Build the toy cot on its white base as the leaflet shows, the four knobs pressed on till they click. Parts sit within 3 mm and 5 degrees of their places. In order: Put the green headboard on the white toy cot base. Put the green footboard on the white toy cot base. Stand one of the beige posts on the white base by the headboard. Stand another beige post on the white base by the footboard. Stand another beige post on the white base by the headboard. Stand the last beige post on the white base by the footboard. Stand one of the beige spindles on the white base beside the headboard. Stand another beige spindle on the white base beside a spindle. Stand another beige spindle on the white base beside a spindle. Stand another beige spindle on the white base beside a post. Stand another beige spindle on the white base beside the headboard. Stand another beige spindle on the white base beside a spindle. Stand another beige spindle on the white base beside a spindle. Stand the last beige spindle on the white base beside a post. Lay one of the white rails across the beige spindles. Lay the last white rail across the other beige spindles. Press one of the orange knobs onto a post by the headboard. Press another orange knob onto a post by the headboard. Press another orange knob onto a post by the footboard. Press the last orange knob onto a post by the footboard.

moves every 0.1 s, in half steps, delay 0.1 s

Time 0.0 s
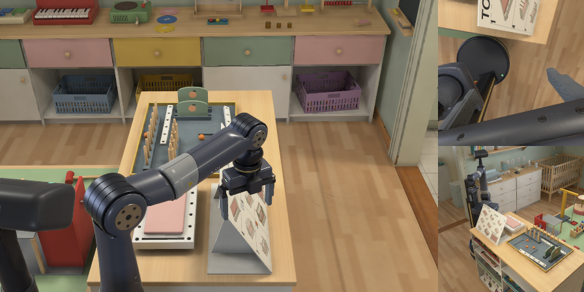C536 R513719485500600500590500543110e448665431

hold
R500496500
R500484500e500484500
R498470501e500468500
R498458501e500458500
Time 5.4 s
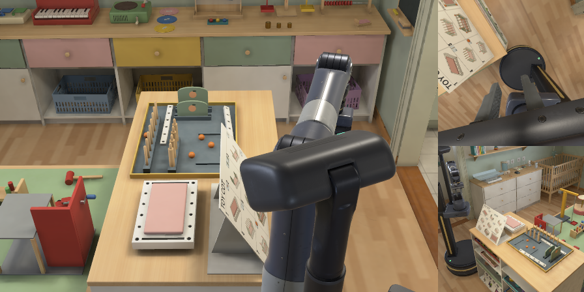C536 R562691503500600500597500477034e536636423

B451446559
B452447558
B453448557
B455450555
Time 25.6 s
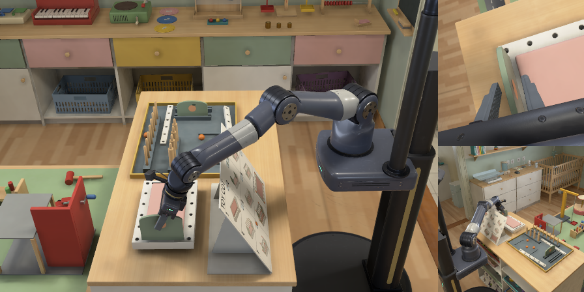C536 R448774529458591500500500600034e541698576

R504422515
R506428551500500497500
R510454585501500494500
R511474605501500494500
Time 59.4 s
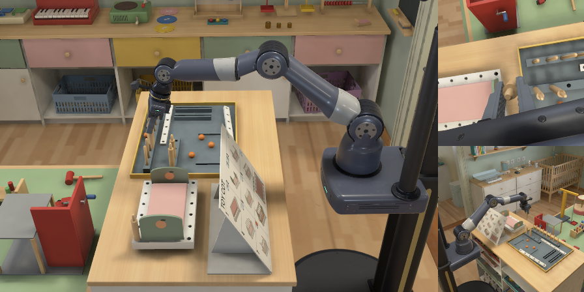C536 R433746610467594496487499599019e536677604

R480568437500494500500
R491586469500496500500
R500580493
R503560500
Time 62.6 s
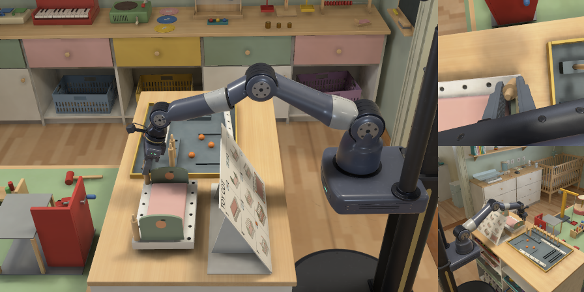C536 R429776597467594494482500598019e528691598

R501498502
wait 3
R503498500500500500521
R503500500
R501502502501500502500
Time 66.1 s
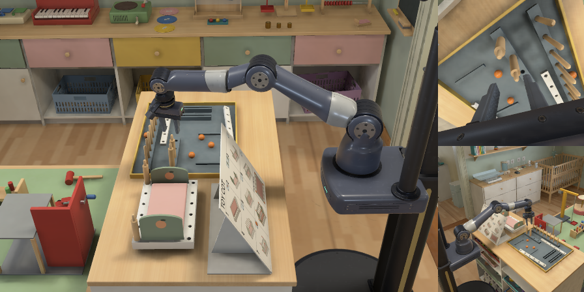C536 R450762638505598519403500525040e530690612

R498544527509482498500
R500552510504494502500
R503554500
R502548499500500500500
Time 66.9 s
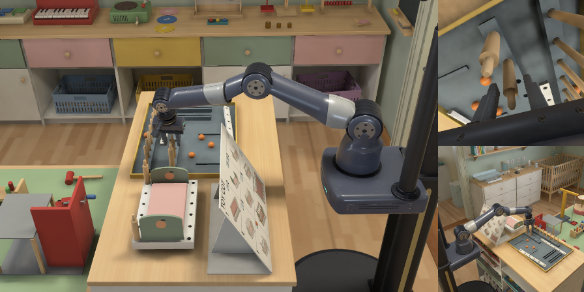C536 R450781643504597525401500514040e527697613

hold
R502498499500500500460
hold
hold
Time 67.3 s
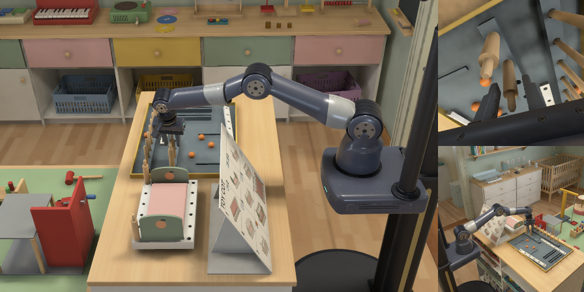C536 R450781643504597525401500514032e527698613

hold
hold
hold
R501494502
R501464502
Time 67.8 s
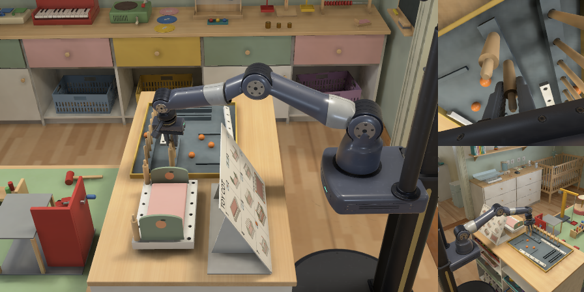C536 R450781643504597525401500514019e527698613

R503426500
R503400500
R503394498
R507398480500508500500
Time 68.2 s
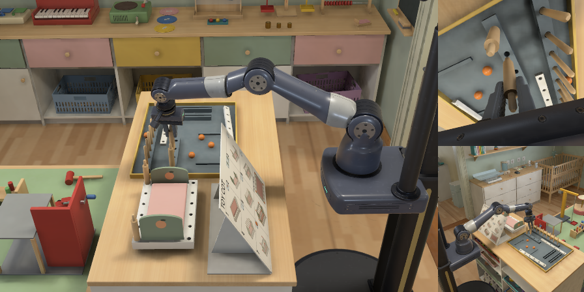C536 R450768643503597525401500514019e529692612

R510404457500516500500
R516424432500524500500
R521446413500532500500
R522462400500536500500
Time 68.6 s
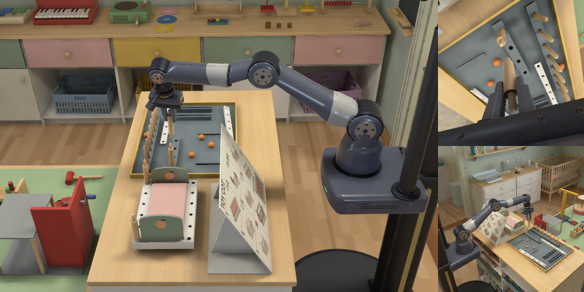C536 R451748634506597525403500524019e532685608

R522472397500538500500
R524480396500538500500
R522484397500538500500
R522488397499538498500
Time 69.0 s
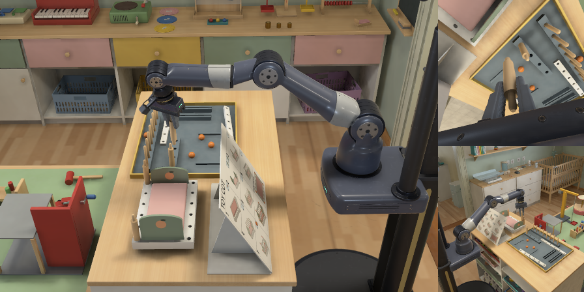C536 R456741612512597523413499550019e534680598

R522492397499536498500
R522496397500538500500
R522498397500538500500
R522500397498538501500
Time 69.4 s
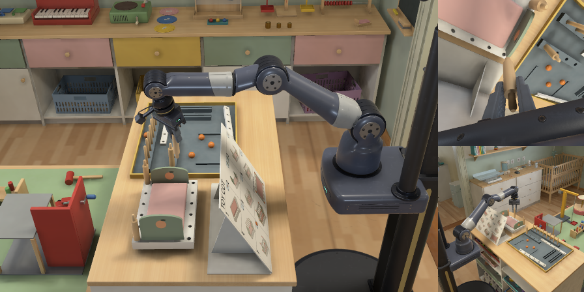C536 R460740590518597519431499572019e534680588

R521502396498538501500
R522502397500538500500
R520506399499536498500
R520510399497536500500
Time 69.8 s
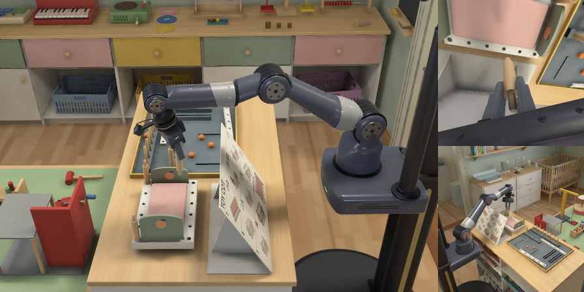C536 R465740567522597513454499589019e534682578

R520512399498538501500
R521516396500538500500
R520522399500536500500
R517542417498532501500
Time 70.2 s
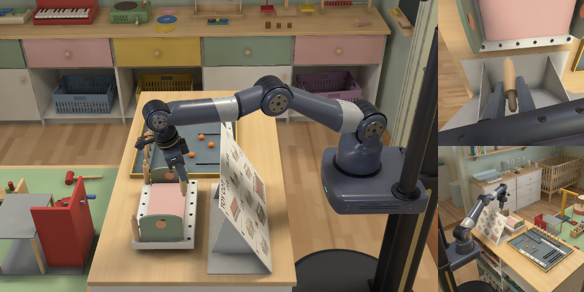C536 R469743544525597506481499598019e534688569

R514564436498526501500
R509584465
R501592489500504500500
R501578502
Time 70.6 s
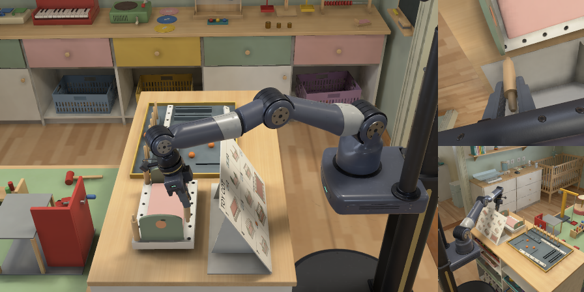C536 R472756529526597501499499600019e534693563

R501552502498500501500
R501524502
hold
R502498503
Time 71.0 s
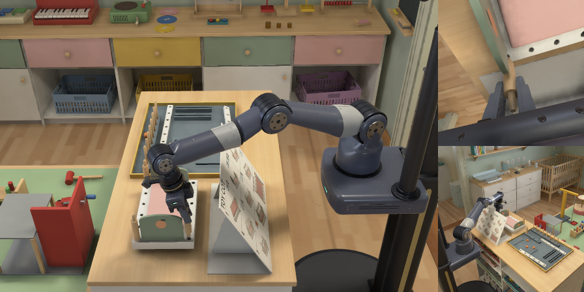C536 R472769529526597501499500600019e533697562

hold
hold
R503502500
R503506500
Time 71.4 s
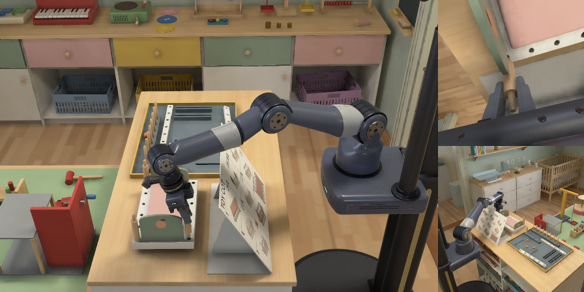C536 R472769529526597501499500600019e533696562

R504510502
R504510502
R501508502
R501508502
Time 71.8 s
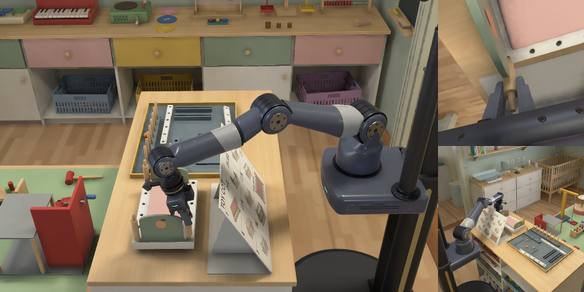C536 R472772529526597501499500600019e533697562

R501510502
R501510502
R504508502
R504508502
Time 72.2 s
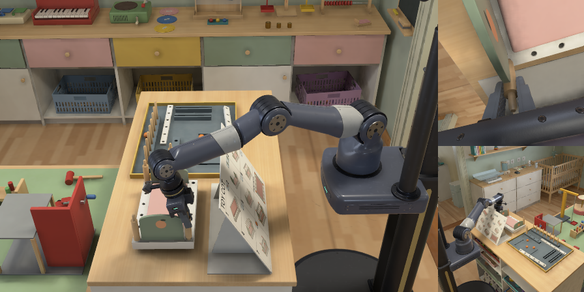C536 R472774529526597501499500600019e533698562

R501508502
R501510502
R502508503
hold
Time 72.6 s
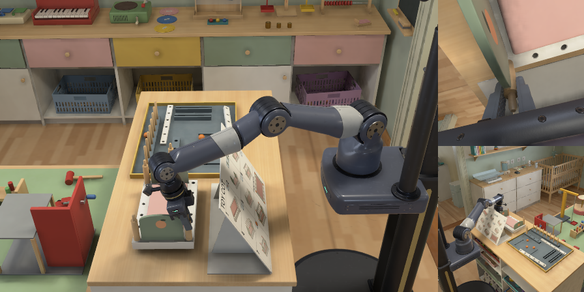C536 R472776529526597501499499600019e532699562

hold
R501498502
hold
hold
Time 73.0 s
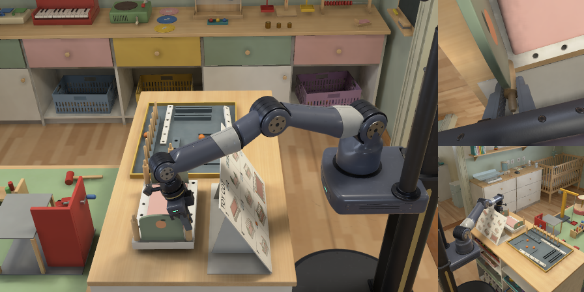C536 R472776529526597501499500600019e532699562

hold
R501498502498500501521
R502500503
R504502502500500500500
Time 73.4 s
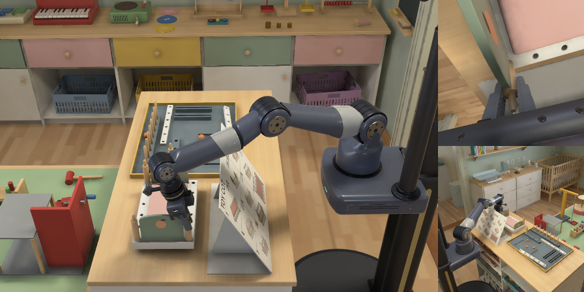C536 R472776529526597500499500600024e532699562

R504502502
hold
hold
R501494502
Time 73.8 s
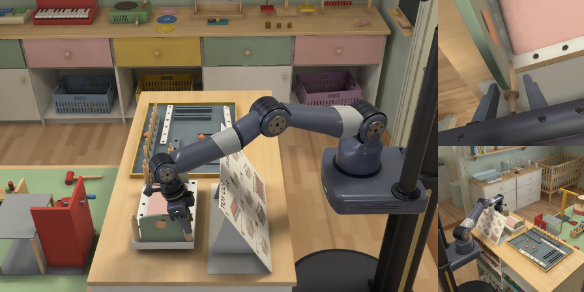C536 R472777529526597501499500600040e532699562

R501458502
R502416503
R498406524500494500500
R495428549500484500500
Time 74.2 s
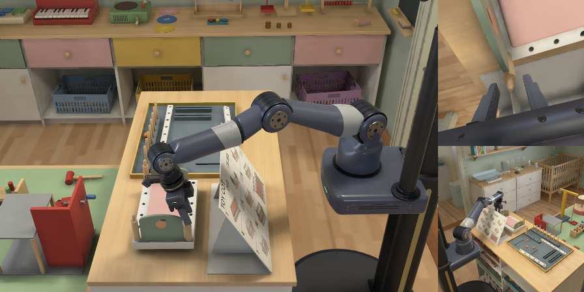C536 R472765529526597501498500600040e533695562

R488456573500474500500
R484478591500466500500
R484492598502464499500
R482496602502464499500
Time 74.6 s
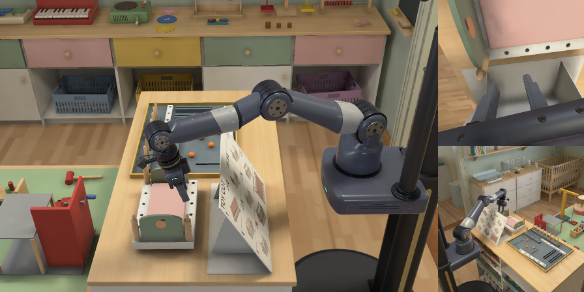C536 R468757546525597506478500597040e534689569

R483496599500464500500
R481500600500464500500
R482500597500464500500
R482502597500464500500
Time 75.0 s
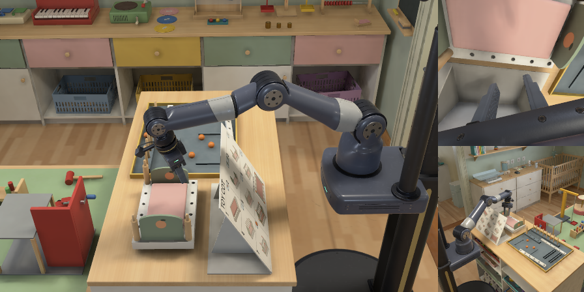C536 R464757567523597512452500588040e532687577

R483502596501464502500
R482504597501464502500
R482504597500464500500
R481506600500464500500
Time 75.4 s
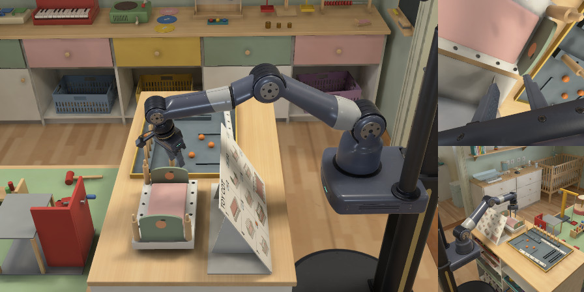C536 R459758588518597518430500572040e532685586

R480508599500464500500
R482510597500464500500
R482512597501464502500
R482512597501464502500
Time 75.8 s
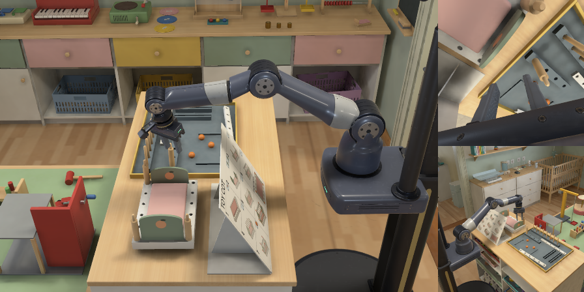C536 R455761609513597522414500550040e530687595

R481520590500466500500
R483530586500468500500
R488544557501478502500
R497552522
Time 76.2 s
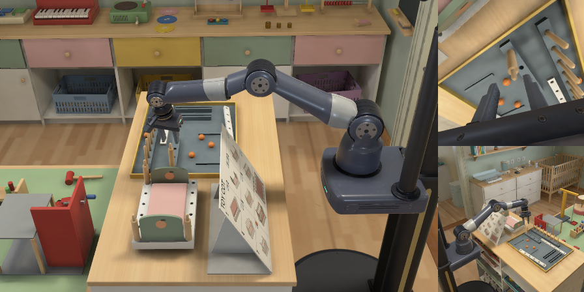C536 R450766628507597524404500528040e529691604

R501554502
R502550499
R502538499500500500500
R502528499
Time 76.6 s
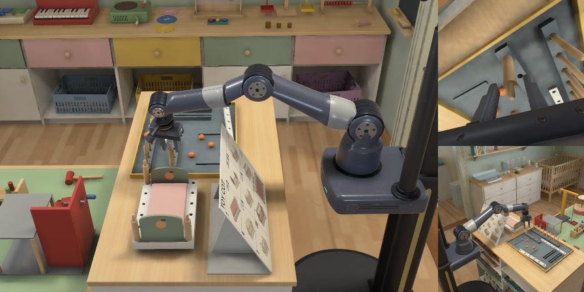C536 R450778629507597525404500526040e527695606

R503516500
R503504500
hold
hold
R503498500500500500460
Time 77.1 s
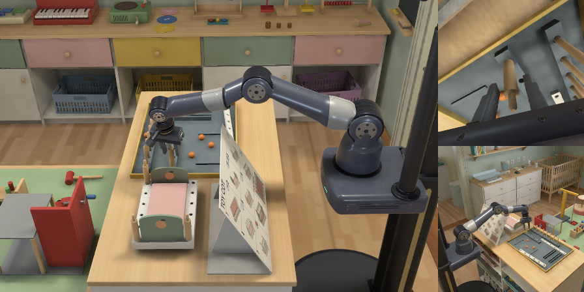C536 R450781629507597525404500526040e526697606

hold
hold
R500498500
hold
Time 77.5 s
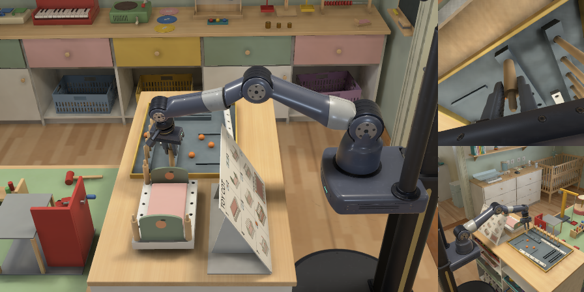C536 R450781629507597525404500526020e526697606

hold
R503484500
R503450500
R506424495500506500500
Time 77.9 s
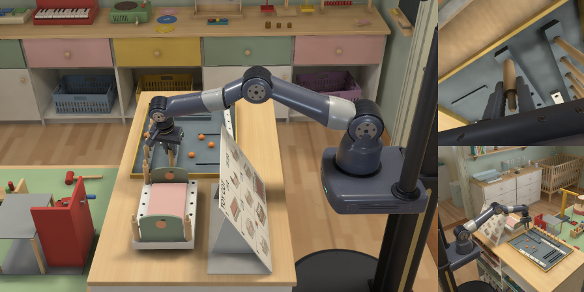C536 R450780629507597525404500526019e526697606

R513428485500520500500
R520446474500530500500
R524456469500536500500
R526462468500538500500
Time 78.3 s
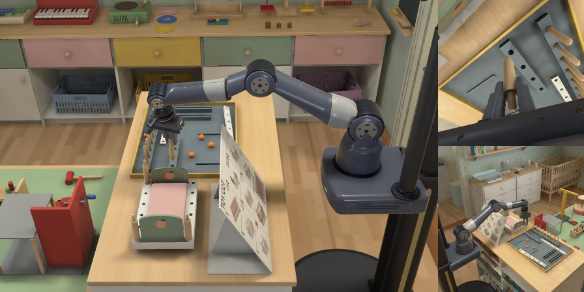C536 R452766626510597524408500538019e529690604

R524468469500538500500
R524472469500536500500
R524472469500536500500
R523474467500538500500
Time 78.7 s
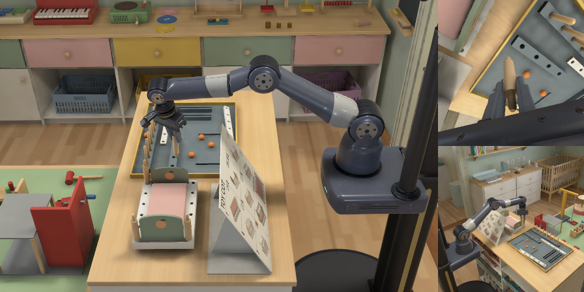C536 R457759619516597521422499563019e531685602

R524476469499538498500
R524478469499536498500
R524480469500536500500
R523484467500536500500
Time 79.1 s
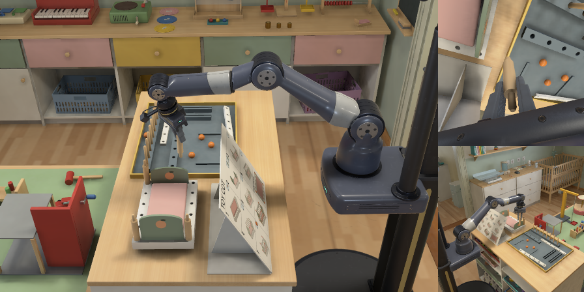C536 R462754612521597515442500582019e533682600

R523486467500538500500
R523492467500538500500
R523494467500536500500
R524502469500536500500
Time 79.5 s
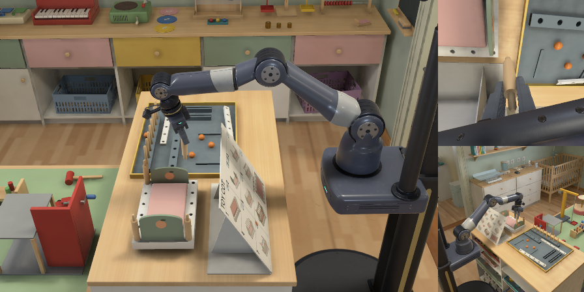C536 R466751605525596509468499595019e535678598

R522516470498536501500
R519536473498532501500
R514566479499524498500
R507580490499514498500
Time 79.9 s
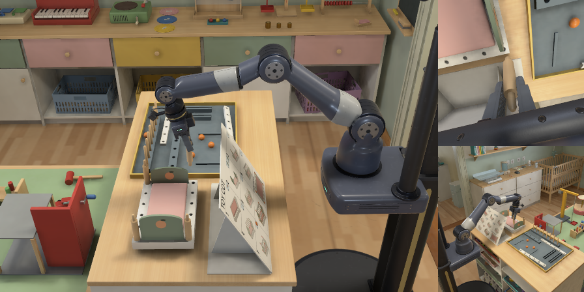C536 R471755598526597502493500600019e537675597

R505566496
R503536500
R503514500
hold
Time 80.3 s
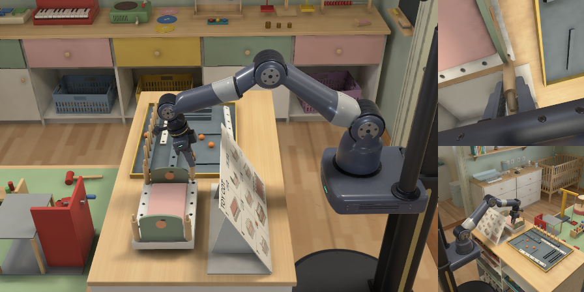C536 R472769597527596500500500600019e534679597

hold
R503500500
R503504500
R504506499
R504508499
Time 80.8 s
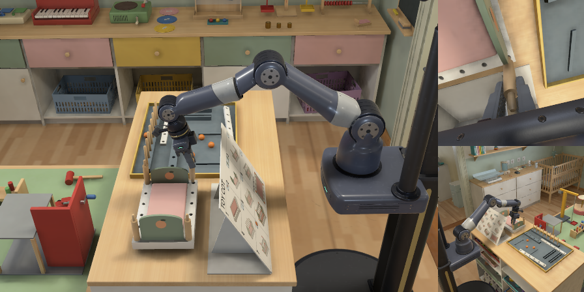C536 R472770597527596500500500600019e534679597

R503510500
R501510502
R501510502
R501510502
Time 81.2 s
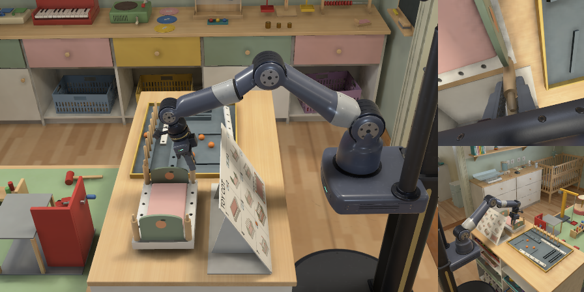C536 R472772596527596500500500600019e534680596

R503510500
R503510500
R501508502
R501508502
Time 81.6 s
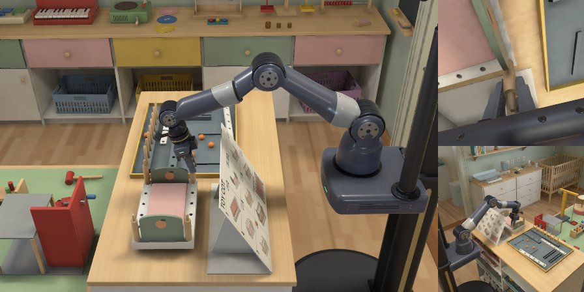C536 R472775596527596500500500600019e533681596

R501508502
hold
hold
R501498502
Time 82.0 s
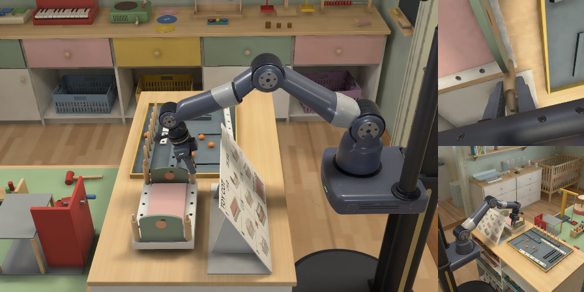C536 R472776597527596500500500600019e533682597

hold
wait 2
R503500500500500500511
R503500500501500502500
R502502499
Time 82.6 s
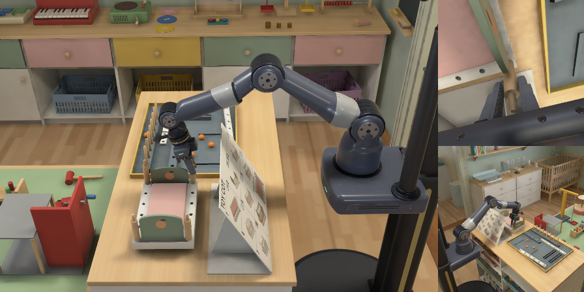C536 R472776597527596500500500600029e533682597

hold
R501488502
R501446502
R498410504500500503500
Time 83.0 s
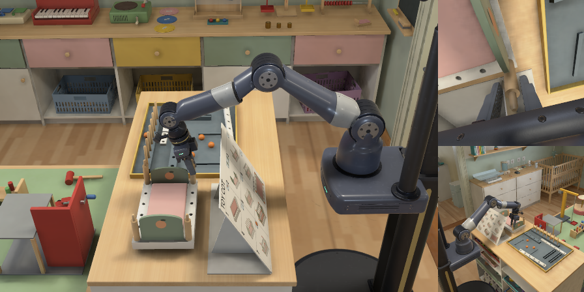C536 R472774596527596500500500600030e533682596

R482412516500500510500
R460434530501500517500
R441468545500500526500
R427490556500500533500
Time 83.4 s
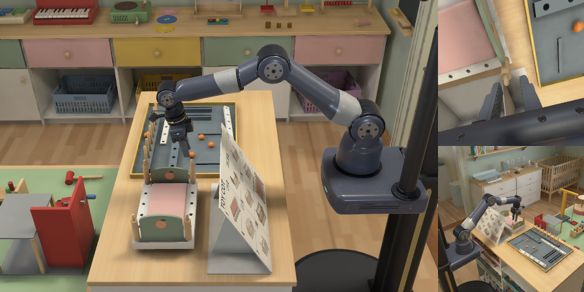C536 R466758601517599500500500600030e537675598

R421502558501500534500
R421508558500500536500
R423512557500500536500
R421514558500500536500
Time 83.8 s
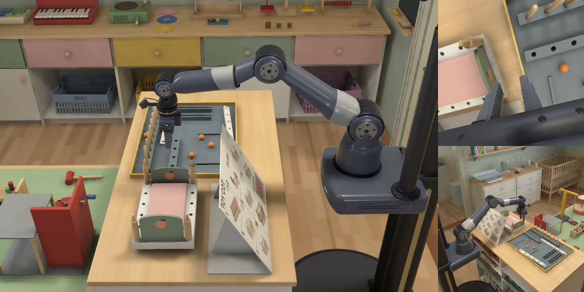C536 R448759613492600500500500600030e535678604

R420518557500500536500
R423524557501502537500
R427532553501502534500
R439542545502500529500
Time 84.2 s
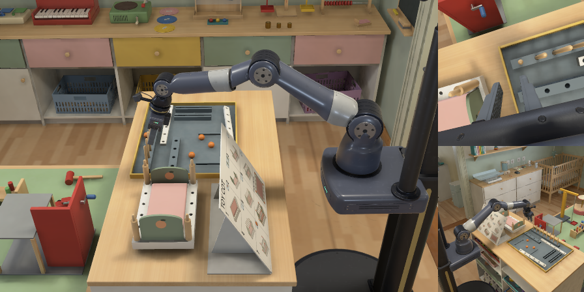C536 R431763625467594500501500600030e532685610

R464556525501500517500
R489560509
R500554500
R503540500
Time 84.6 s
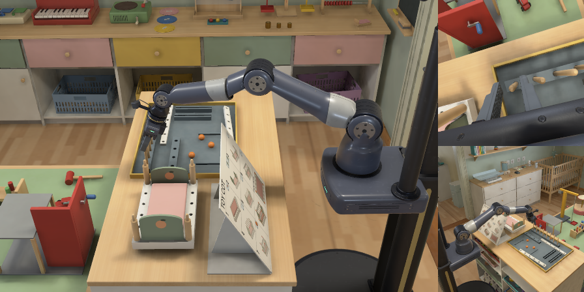C536 R424775630458591500500500600030e528694613

R503520500
R503506500
hold
hold
